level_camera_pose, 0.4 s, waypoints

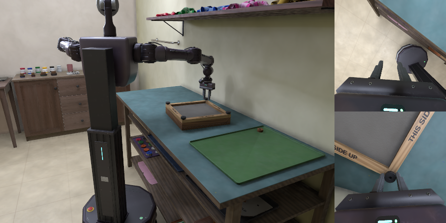R 305 515 1753, 0 100 0, -78 0 63, 32. L -474 489 1830, 0 100 0, 79 0 -62, 40. Base. Camera 608, 0 34 94, 100 0 0
R576629688500600500422500563032 L382622708500600500579500438040 B500500500

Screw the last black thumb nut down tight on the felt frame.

R576629689500600500499500600027
